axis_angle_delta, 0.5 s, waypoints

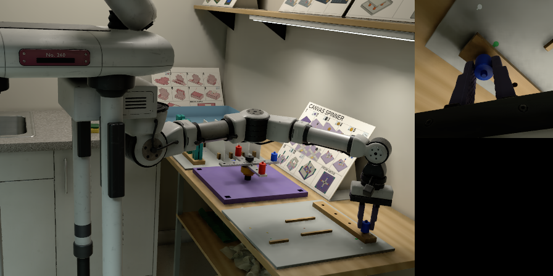R 834 -256 53, 0 0 -100, -77 64 0, 22. Base. Camera -192 -1187 644, 45 85 -27, 89 -45 6

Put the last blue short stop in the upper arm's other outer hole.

position: -6.4 17.1 4.6; rotation: 0.13 0.08 0.99 2.1; gripper: 0.0
base: 0.0 0.0 0.0
